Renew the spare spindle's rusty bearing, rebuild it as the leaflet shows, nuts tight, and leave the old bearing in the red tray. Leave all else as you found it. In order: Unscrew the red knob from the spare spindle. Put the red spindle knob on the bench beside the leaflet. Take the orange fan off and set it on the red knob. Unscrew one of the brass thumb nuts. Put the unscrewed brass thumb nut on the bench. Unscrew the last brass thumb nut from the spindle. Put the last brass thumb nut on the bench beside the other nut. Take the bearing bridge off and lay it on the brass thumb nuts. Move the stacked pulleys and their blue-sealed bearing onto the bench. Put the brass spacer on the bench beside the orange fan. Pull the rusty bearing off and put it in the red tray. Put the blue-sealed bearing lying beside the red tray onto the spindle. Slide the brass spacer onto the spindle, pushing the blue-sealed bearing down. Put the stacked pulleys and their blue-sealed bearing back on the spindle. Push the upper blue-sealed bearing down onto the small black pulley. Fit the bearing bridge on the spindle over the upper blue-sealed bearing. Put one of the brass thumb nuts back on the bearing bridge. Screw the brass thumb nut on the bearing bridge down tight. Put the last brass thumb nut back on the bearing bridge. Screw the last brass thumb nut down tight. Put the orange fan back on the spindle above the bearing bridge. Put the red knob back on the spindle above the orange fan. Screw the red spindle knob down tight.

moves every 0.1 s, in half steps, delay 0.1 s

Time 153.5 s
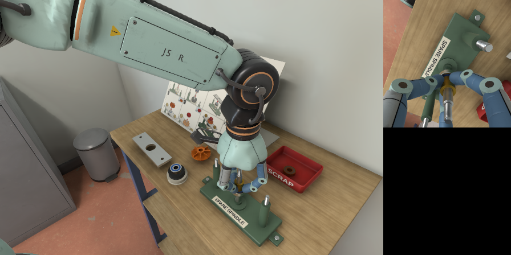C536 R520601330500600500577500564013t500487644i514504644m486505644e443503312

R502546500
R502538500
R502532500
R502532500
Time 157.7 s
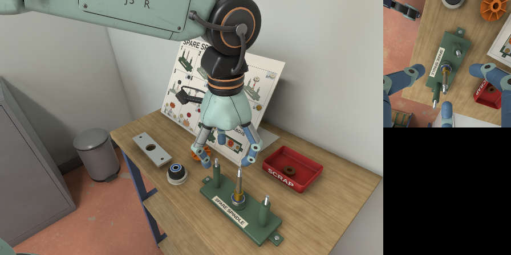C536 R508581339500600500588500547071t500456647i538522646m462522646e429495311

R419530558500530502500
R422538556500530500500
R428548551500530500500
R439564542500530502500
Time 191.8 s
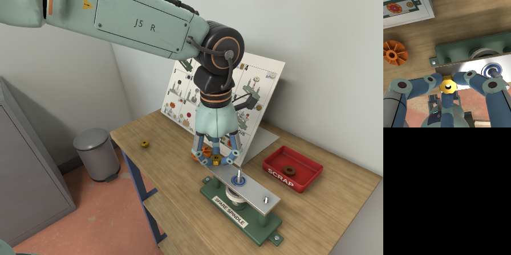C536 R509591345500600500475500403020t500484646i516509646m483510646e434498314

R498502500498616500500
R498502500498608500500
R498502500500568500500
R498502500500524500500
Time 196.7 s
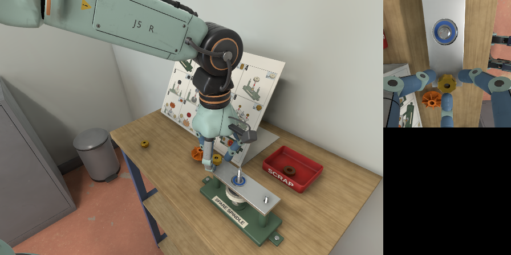C536 R509591344500600500401500489035t500474647i523513646m478513646e433498314

R500500500500560500500t500512500i490495500m510494500
R500500500500598500500t500503500i495497500m504497500
R500500500500616500500t500502497i496498497m502498497
R500500500500618500500t500508494i490494493m509494493
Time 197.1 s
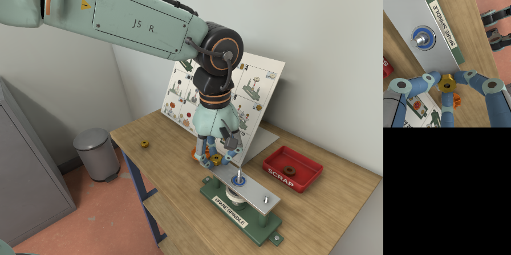C536 R509591344500600500413500550023t500480647i518510647m484510647e433498314

R500500500498618500500t500513493i484492490m515491490
R500498500498620500500m514491492
R500498500500620500500i486494492
R500498500500618500500m512490493
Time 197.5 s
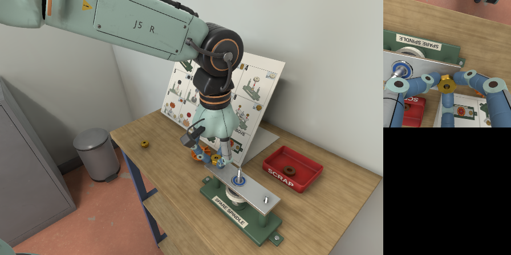C536 R509591344500600500483500598021t500481646i517509645m485510645e433498314

R500498500498620500500
R500498500498618500500
R498498500500620500500
R498498500500618500500
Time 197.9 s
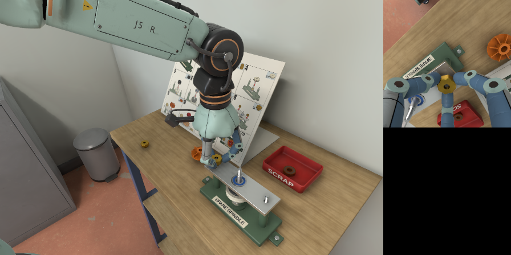C536 R509591344500600500566500575021t500481646i516509645m484510645e433498314

R500498500500618500500
R500498500500620500500
R498498500500620500500
R498498500498618500500
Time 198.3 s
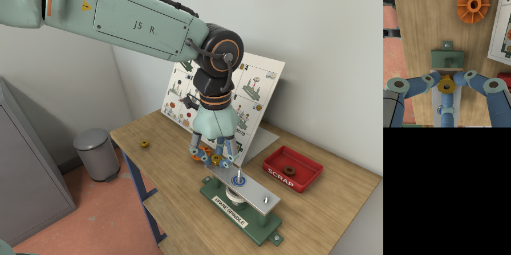C536 R509591344500600500600500498021t500481646i516510645m484510645e433498314

R498498500498620500500
R498498500500620500500t500511495m513489492
R498498500500620500500
R498498500500618500500
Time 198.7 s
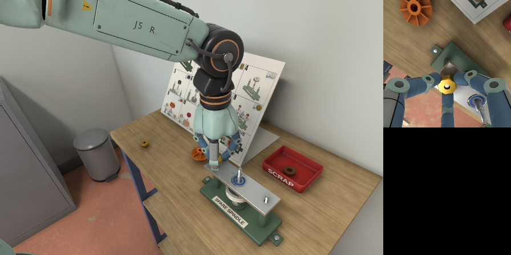C536 R509591344500600500560500420021t500482645i516510645m484510645e433498314

R498498500498616500500
R498498500498618500500
R498498500498620500500
R498498500500620500500
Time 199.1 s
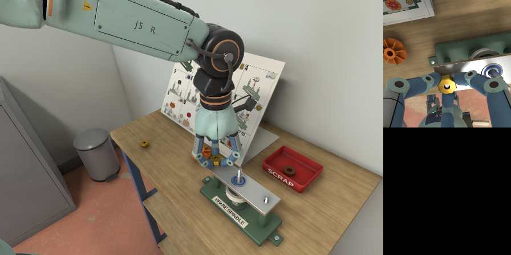C536 R509591344500600500476500403021t500481646i517510645m485510645e434498314

R500498502500618500500
R500498500498610500500
R500498500498570500500
hold
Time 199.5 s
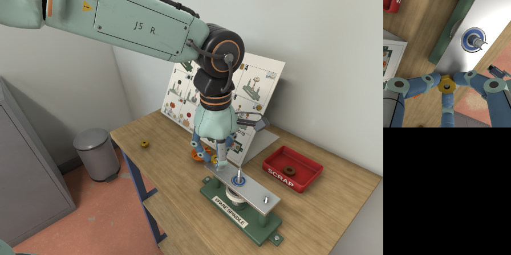C536 R509591344500600500418500443021t500481646i517510645m485510645e434498314

R498498500500504500500t500509496i489494495m509490494
Rt500507497i492496496m507491495
R500498502500498500500t500505498i494497498m505493497
R500498502500492500500t500502499i497499499m502498499
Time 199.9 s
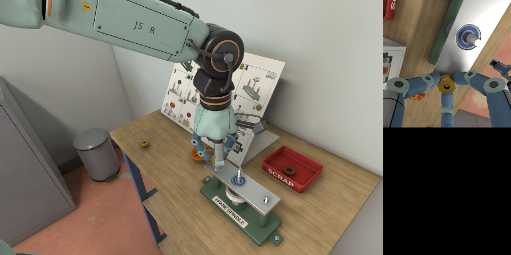C536 R509591344500600500417500445022t500481646i517510645m484509645e434498314

R500498500500478500500t500499500i500501500m500501500
R500498500500440500500t500497500i502501500m498502500
R500498502502402500500t500496500i503502500m497502500
R498500500502386500500
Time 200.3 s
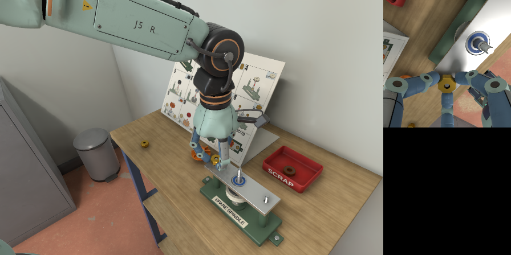C536 R509591344500600500447500415027t500478646i519511646m482511646e434498314

R500500500502382500500m497502500
R500500500502380500500t500498500i502501500m497501500
R500500500500384500500m497501500
R500500500500382500500t500498501i502501501
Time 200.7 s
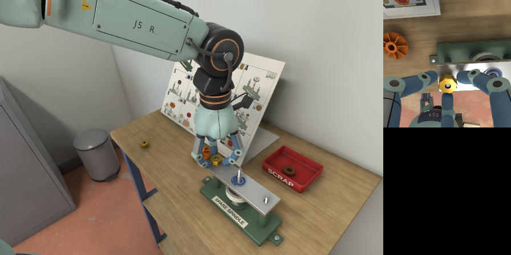C536 R509591344500600500531500405033t500475646i521513646m479513646e433498314

R500500500502380500500m498501501
R500500500502382500500
R500500500502380500500i501500500
R500500500500382500500
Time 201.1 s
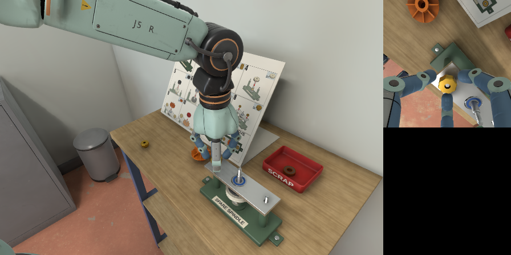C536 R509591344500600500594500465036t500474647i522513647m477513647e433498314

R500500500500382500500
R500500500502382502500
R500500500502380502500
R500500500500380500500
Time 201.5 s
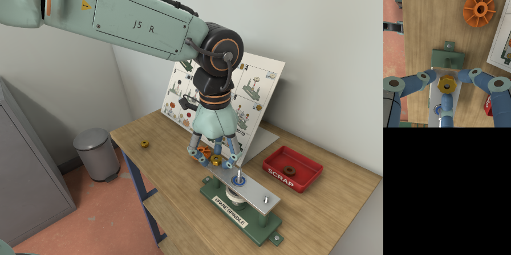C536 R509591344500600501587500549037t500474647i523513646m477513647e433498314

R500500500500380498500
R500500500502384500500
R500500500502382502500
R500500500500380500500
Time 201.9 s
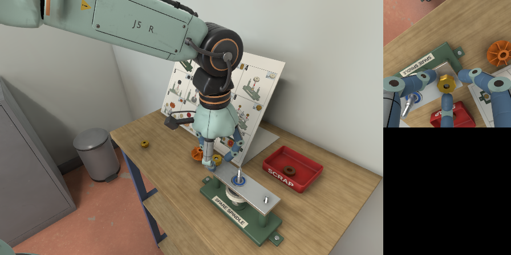C536 R509591344500600501515500599037t500474647i523513646m477513647e433498314

R500500500500384500500
R500500500502382500500
R500500500502382500500
R500500500502382500500
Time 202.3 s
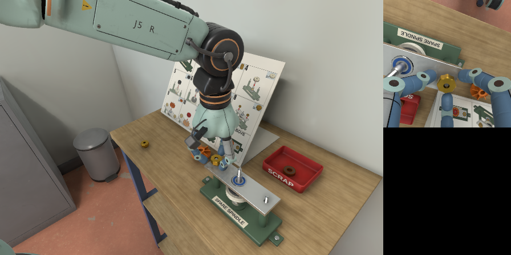C536 R509591344500600500433500575037t500474647i523513646m477513647e433498314

R500500500500382500500
R500500500500380500500
R500500500502390500500
R500500500502432500500
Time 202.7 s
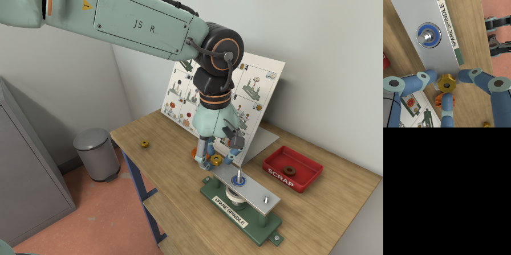C536 R509591344500600500400500498037t500474647i523513646m477513647e434498314

hold
R500500500500496500500
hold
R500500500500502500500t500507500i495497500m506497500
R500500500500508500500t500513500i490494500m511494500
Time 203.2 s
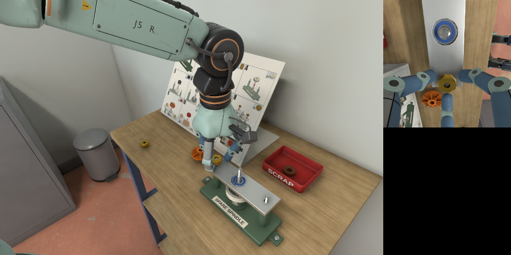C536 R509591344500600500401500487036t500474647i523513646m477513647e433498314

R500500500500522500500i490494500m511494500
R500500500498560500500t500500499i495497500m505497499
R498502498498598500500t500506497i496498498m504497498
R498502498498616500500t500512495i489494494m510493494
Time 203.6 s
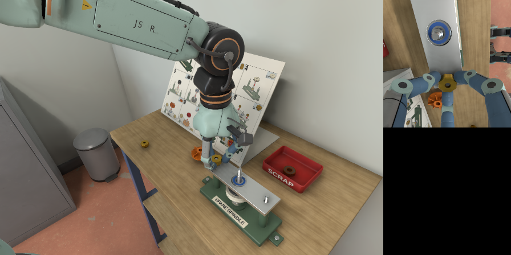C536 R509591344500600500402500518023t500479648i518509648m484510648e433498314

R500502500500618500500t500518493i483492490m516489490
R500502500500620500500t500518492i481491489m519488488
R500500500498618500500i481492490m518487489
R500500502498618500500
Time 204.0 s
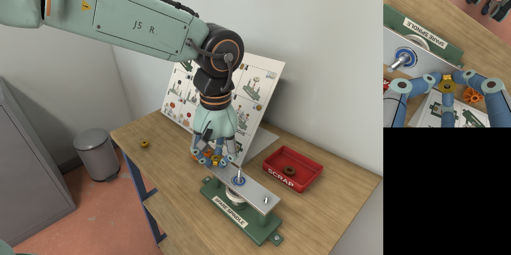C536 R509591344500600501452500588020t500482647i517508646m485510647e433498314

R500500502498620500500
R500500500500618500500
R500500500500618500500
R500500500498620500500
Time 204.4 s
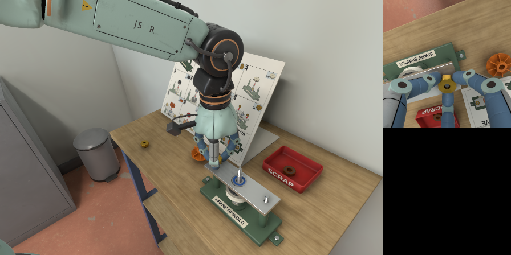C536 R509591344500600500538500593020t500482647i517508646m485510647e433498314

R500500500498618500500i481493490m517486489
R500500500500620500500
R500500500500620500500
R500500500500620500500
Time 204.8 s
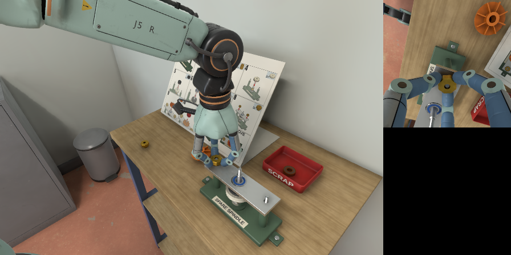C536 R509591344500600500595500530020t500482647i516509646m484510647e433498314

R500500500498620500500
R500500500498620500500
R500500500500618500500i480494490m518486488
R500500498500620500500
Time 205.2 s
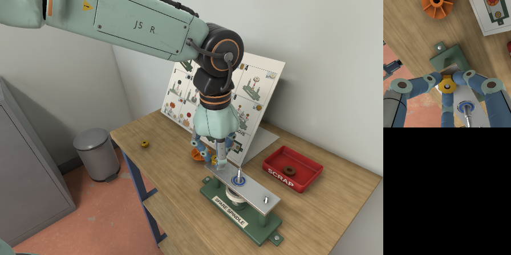C536 R509591344500600500583500445020t500482647i516509646m484510647e434498314

R500500498498618500500
R500500498498620500500
R498500498498622500500
R498500498498622500500
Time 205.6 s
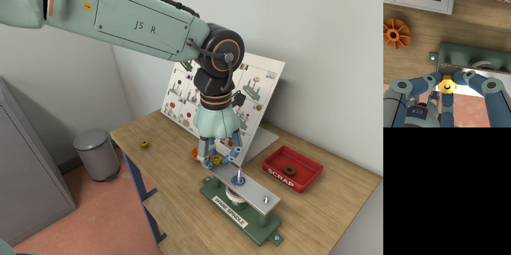C536 R509591344500600500510500401020t500482647i516509646m484510647e434498314

R498500498498618500500
R498500500498618500500
R498500500498612500500
R498500500500572500500
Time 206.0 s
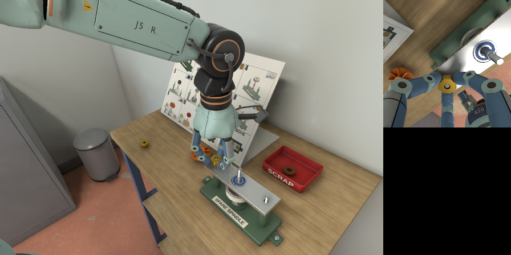C536 R509591344500600500430500429020t500482647i516509646m484510647e434498314

R498500500500526500500
hold
hold
R498500500500490500500t500512495i485495493m514489492
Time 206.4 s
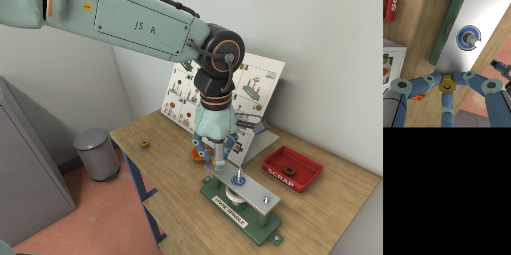C536 R509591344500600500416500446020t500482647i516509646m484510647e434498314

R498500500500476500500t500504498i495498498m505496498
R498500500500438500500t500499500i501500500m499501500
R498500500500402500500t500497500i503501500m498502500
R498500500500384500500t500495500i505502500m496503500
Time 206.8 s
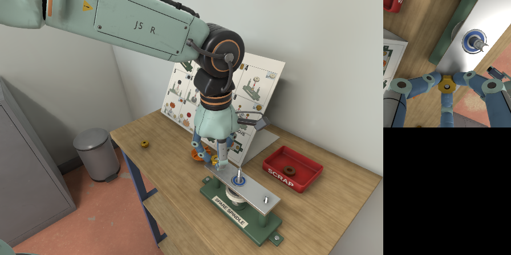C536 R509591344500600500438500422023t500480648i517510647m482510647e434498314

R498502500502380500500t500492499i508504500m493504499
R498500500502380500500i505503500m495503499
R500500500500382500500t500497499m498501499
R500500500500380500500
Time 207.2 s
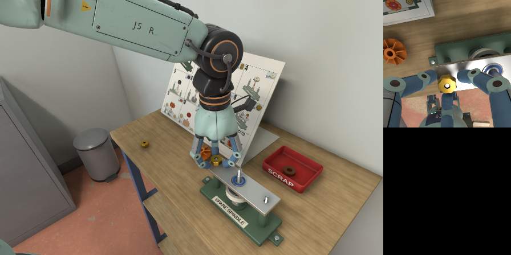C536 R509591344500600500522500402038t500473647i523513647m477514646e433498314

R500500500502382502500
R500500500502380502500
R502500500500382500500
R500500500500382500500
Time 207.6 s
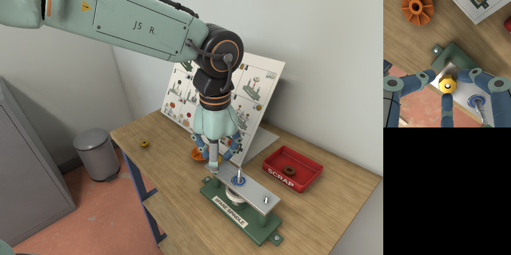C536 R509591344500600500589500455037t500473647i523513647m477513646e433498314

R500500500502378500500
R500500500502380500500
R500500500500380500500
R500500500500378500500
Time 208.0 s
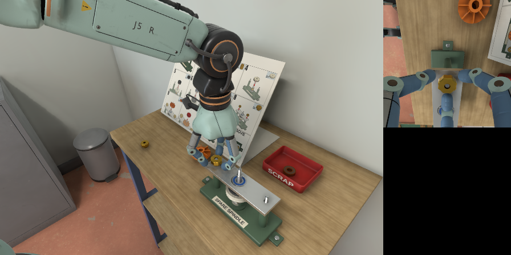C536 R509591344500600500591500542037t500473647i523513647m477513646e433498314

R500500500502382502500
R500500500502382502500
R500502500500382500500
R500502500500382498500
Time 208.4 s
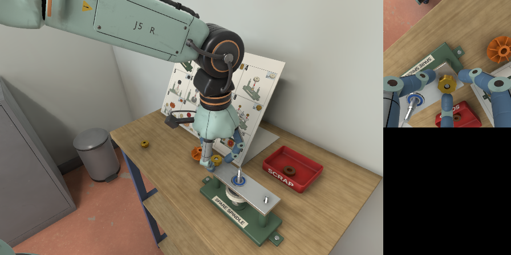C536 R509591344500600500525500597037t500473647i523513647m477513646e434498314

R500500500502380500500
R500500500502378500500
R500500500500388500500
R500500500500432500500
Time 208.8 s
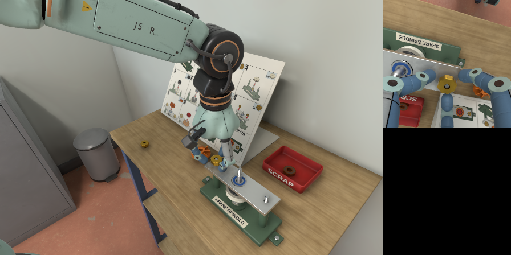C536 R509592344500600500440500580037t500473647i523513647m477513646e434498314

R500500500500476500500
R500500500
hold
R500500500500502500500t500506500i495497500m504497500
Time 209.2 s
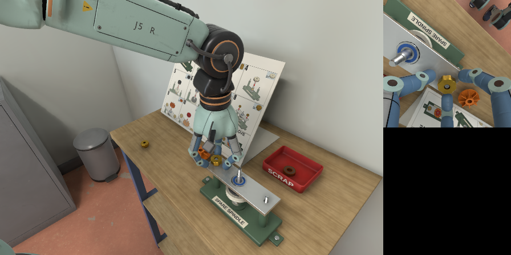C536 R509592344500600500425500566037t500473646i523513647m477513646e434498314

R500500500500508500500t500512500i490494500m510494500
R500500500500522500500t500512500i490494500
R500500500500556500500t500503500i498499500m503499500
R500500500500588500500t500504497i493496496m505497497
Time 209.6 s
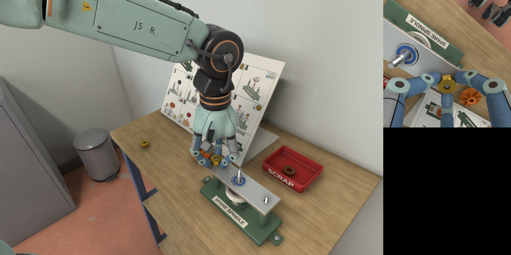C536 R509591344500600500435500576023t500481648i518510648m483510647e434498314

R500502500498602500500t500510494i485492491m513492492
R500500500498608500500t500516491i479489487m518487488
R500498500500608500500
R500498500500606500500t500514493i481490489
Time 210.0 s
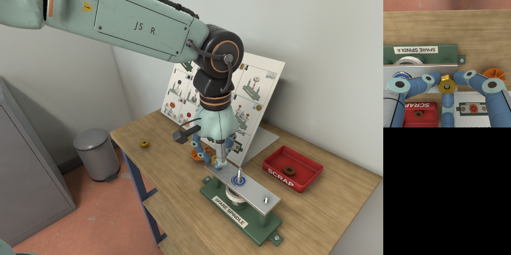C536 R509592344500600500504500600021t500482646i516509646m485510646e434498314

R500498500498608500500m516487490
R500498500498604500500
R500498500500590500500
R500498500500574500500
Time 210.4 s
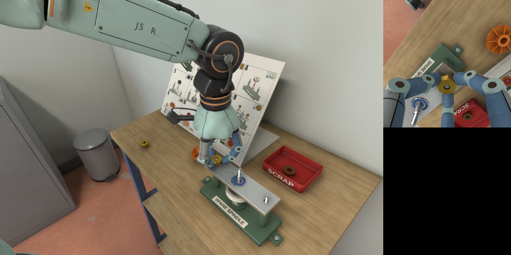C536 R509592344500600500574500568020t500482646i516509646m484510646e434498314

R500498500500566500500t500512495i485491492m513489492
R500498500500564500500t500509496i488493494m510490494
R500498500500566500500
R498498500498566500500
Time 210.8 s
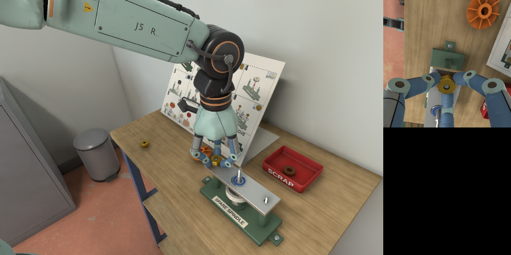C536 R509592344500600501597500523021t500481646i516509646m484510646e434498314

R498498500498564500500t500510495
R498498500500564500500t500511495i487493493m511490493
R498498498500564500500t500512494i485492492m513488492
R498498500500566500500t500514493i483491490m515487490
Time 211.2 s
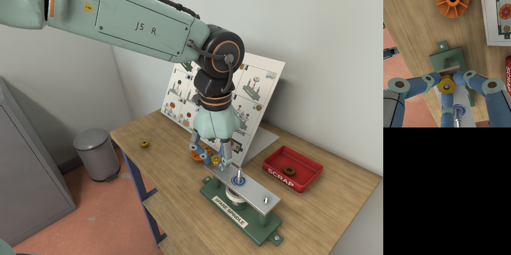C536 R509592344500600500597500476021t500481646i516509646m484510646e434498314

R498498500498566500500i482490489m516486489
R498498500498566500500t500514493
R498498500500564500500
R498496500500566500500
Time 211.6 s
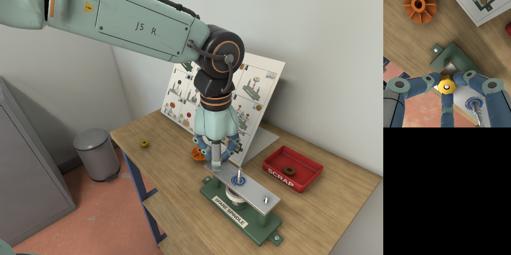C536 R509592344500600500574500433020t500482646i516509646m484510646e434498314

R498496500500566500500
R498498500500566500500m514485490
R498496500500566500500
R500496502498564500500i480494490m512482490
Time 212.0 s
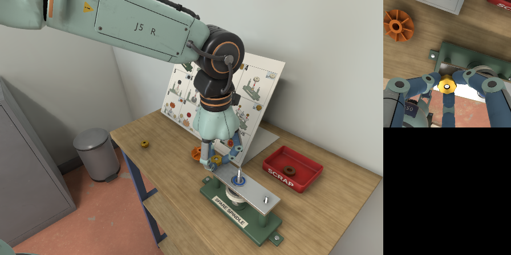C536 R509592344500600501534501406021t500481646i518507646m486512645e434498314

R500498502498548498500
R500498502500532498500i478496490m510480490
R502496502500526500500
R502498500500522500500i476497489m511485491
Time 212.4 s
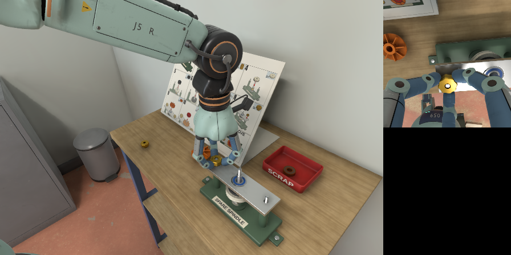C536 R508592344500600500503500400020t500482646i519506646m484506645e434498314

R502498500500522500500i475497488m513488491
R502498498500524500500
R502498498500524500500i476499488
R500498498500522500500
